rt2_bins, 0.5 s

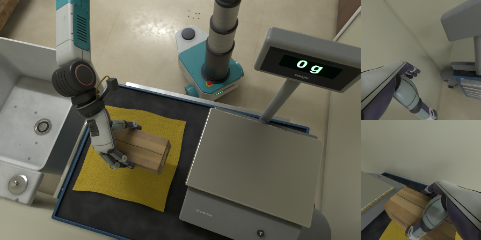R 489 -661 135, 35 47 -81, 79 -61 -2, 86, tips 15 -5 123, 21 97 121, 3 94 123, -13 92 119, -28 102 98. L 532 -58 359, 0 0 -100, -100 0 0, 93, tips 15 10 122, 21 -103 119, 4 -105 123, -13 -106 119, -28 -101 98. Camera 709 -619 786, -32 15 -94, 50 87 -4

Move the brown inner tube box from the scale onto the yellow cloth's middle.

0 110 112 85 128 128 128 62 128 128 128 128 128 128 128 128 128 128 128 128 128 128 127 128 128 128 128 128 128 0 128 128 128 128 128 128 128 128 128 128 128 128 128 128 128
